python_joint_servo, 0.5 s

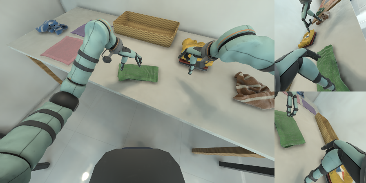R joints 72 81 -51 121 83 -72 68, 548 -224 132, 8 2 -100, 95 29 8, 60, tips 12 -10 103, 13 89 104, 5 36 63. L joints 65 21 -17 91 98 -116 15, 565 31 101, 0 0 -100, -29 96 0, 81, tips 12 8 104, 18 -86 105, 3 -87 105. Torso joints 152. Base. Head 0 45. Camera 201 -1 467, 51 0 -86, 0 -100 0
right.servo_j([1.257, 1.409, -0.888, 2.114, 1.443, -1.250, 1.182])
right.gripper.move(0.060)
right.move_thumb(0.012, -0.010, 0.103)
right.move_index(0.013, 0.089, 0.104)
right.move_middle(0.005, 0.036, 0.063)
left.servo_j([1.134, 0.360, -0.296, 1.584, 1.708, -2.022, 0.257])
left.gripper.move(0.081)
left.move_thumb(0.012, 0.008, 0.104)
left.move_index(0.018, -0.086, 0.105)
left.move_middle(0.003, -0.087, 0.105)
torso.move(0.152)
base.move(0.000, 0.000, 0.000)
head.move(-0.001, 0.780)

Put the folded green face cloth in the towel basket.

right.gripper.move(0.061)
left.servo_j([1.204, 0.294, -0.294, 1.367, 1.760, -2.023, -0.016])
left.gripper.move(0.064)
left.move_thumb(0.013, -0.002, 0.105)
left.move_index(0.017, -0.077, 0.105)
left.move_middle(0.004, -0.077, 0.105)
head.move(0.001, 0.779)
